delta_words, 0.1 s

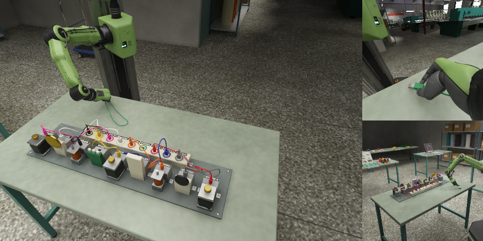R -454 745 1057, -24 80 55, 92 0 40, 4, tips 16 32 124, 16 59 125, 7 44 63, -10 42 56. Base. Camera 796, -1 66 75, 100 1 0

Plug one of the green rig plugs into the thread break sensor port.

R up 12 tipaway 0 close 4t501508498i501492497m500500499r499500499 B500500500
